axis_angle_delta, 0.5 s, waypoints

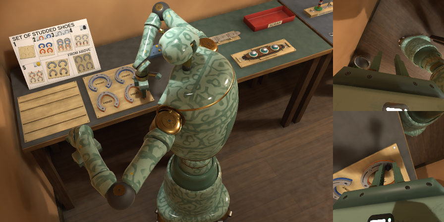R 353 -127 37, 1 0 -100, -55 84 0, 24. L 343 400 126, 0 0 -100, -38 -93 1, 35. Base. Camera -225 915 1303, 25 -59 -77, -92 -38 -1

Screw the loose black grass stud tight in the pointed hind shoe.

right position: 0.0 0.0 0.0; rotation: 0.00 0.00 -1.00 12.2; gripper: 0.8
left position: 0.0 0.0 0.0
base: 0.0 0.0 0.0
